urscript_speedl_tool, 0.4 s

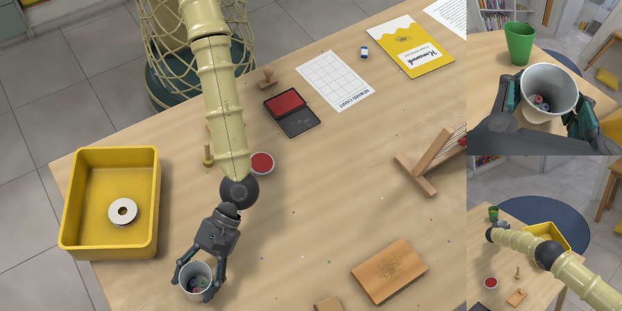R -81 950 243, -42 53 -74, -87 -1 49, 67. Camera 1743, 0 86 52, 100 0 0

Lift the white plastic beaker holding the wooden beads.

speedl(in_tool([0.149, 0.040, -0.118, -0.08, -0.33, 0.05]), a=5)
rq_move(123)
